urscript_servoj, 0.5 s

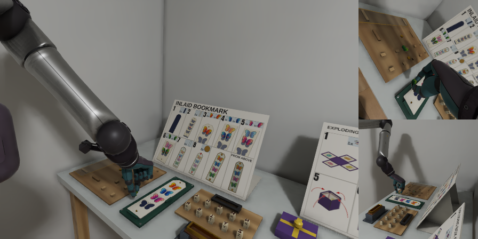R joints -34 87 -42 112 -22 -51 56, 483 -44 46, -1 -8 -100, 100 6 -2, 4, tips 15 32 125, 16 60 126, 6 44 68, -10 41 60, -22 41 55. Torso joints 873. Base. Camera -6 -306 423, 93 25 -26, 27 -96 4
servoj([-0.5878, 1.5220, -0.7266, 1.9539, -0.3830, -0.8954, 0.9802])
rq_move(243)
set_thumb([0.015, 0.032, 0.125])
set_index([0.016, 0.060, 0.126])
set_middle([0.006, 0.044, 0.068])
set_ring([-0.010, 0.041, 0.060])
set_little([-0.022, 0.041, 0.055])
set_torso([0.873])
set_base([0.000, 0.000, 0.0000])

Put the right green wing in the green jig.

servoj([-0.6072, 1.4752, -0.6662, 1.9578, -0.1425, -0.5653, 1.1194])
rq_move(255)
set_thumb([0.015, 0.039, 0.123])
set_index([0.016, 0.054, 0.124])
set_base([0.000, 0.000, 0.0001])
